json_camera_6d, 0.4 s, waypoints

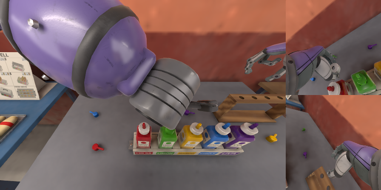R 442 -80 362, 0 71 71, -49 -61 62, 46, tips 15 16 124, 24 77 125, 6 77 125, -10 40 66. L 35 58 340, 1 69 72, 8 72 -69, 31, tips 16 -23 124, 24 -69 126, 6 -70 126, -10 -43 56. Base. Head 0 45. Camera 488, 0 -71 -71
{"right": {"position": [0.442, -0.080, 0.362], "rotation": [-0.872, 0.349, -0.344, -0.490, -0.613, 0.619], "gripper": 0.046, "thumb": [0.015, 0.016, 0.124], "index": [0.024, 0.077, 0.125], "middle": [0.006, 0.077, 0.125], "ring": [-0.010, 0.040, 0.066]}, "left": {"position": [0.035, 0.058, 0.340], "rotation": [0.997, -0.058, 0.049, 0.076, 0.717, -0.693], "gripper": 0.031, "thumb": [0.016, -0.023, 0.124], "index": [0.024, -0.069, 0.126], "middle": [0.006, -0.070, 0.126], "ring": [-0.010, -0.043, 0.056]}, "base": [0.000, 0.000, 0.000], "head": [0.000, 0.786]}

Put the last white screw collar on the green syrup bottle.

{"right": {"position": [0.442, -0.079, 0.362], "rotation": [-0.872, 0.348, -0.345, -0.490, -0.613, 0.619], "gripper": 0.046, "thumb": [0.014, 0.016, 0.124], "index": [0.023, 0.077, 0.125], "middle": [0.006, 0.077, 0.125], "ring": [-0.010, 0.040, 0.065]}, "left": {"position": [0.073, 0.083, 0.277], "rotation": [0.972, -0.168, 0.167, 0.237, 0.690, -0.684], "gripper": 0.016, "thumb": [0.016, -0.031, 0.123], "index": [0.023, -0.063, 0.125], "middle": [0.006, -0.066, 0.125], "ring": [-0.010, -0.042, 0.056]}, "base": [0.000, 0.000, 0.000], "head": [0.000, 0.786]}
